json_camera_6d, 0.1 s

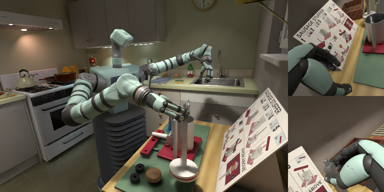R 114 47 450, 93 35 11, 1 28 -96, 12, tips 12 27 104, 18 50 106, 4 52 105. L 351 -93 920, -27 95 18, -27 -25 93, 39, tips 13 -13 104, 18 -65 106, 4 -65 105. Base. Camera 448, -6 -96 -28
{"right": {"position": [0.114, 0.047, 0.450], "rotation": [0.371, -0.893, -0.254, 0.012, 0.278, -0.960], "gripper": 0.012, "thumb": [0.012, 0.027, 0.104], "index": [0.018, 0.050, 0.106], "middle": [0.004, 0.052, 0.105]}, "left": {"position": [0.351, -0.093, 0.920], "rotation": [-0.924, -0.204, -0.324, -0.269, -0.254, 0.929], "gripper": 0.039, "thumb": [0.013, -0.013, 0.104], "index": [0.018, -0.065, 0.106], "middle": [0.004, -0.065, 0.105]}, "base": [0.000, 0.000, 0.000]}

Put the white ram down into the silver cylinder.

{"right": {"position": [0.133, 0.014, 0.451], "rotation": [0.378, -0.899, -0.222, 0.081, 0.271, -0.959], "gripper": 0.000, "thumb": [0.015, 0.040, 0.101], "index": [0.017, 0.041, 0.103], "middle": [0.004, 0.048, 0.104]}, "left": {"position": [0.352, -0.093, 0.920], "rotation": [-0.924, -0.205, -0.324, -0.269, -0.254, 0.929], "gripper": 0.040, "thumb": [0.013, -0.013, 0.104], "index": [0.018, -0.066, 0.106], "middle": [0.004, -0.066, 0.105]}, "base": [0.000, 0.000, 0.000]}
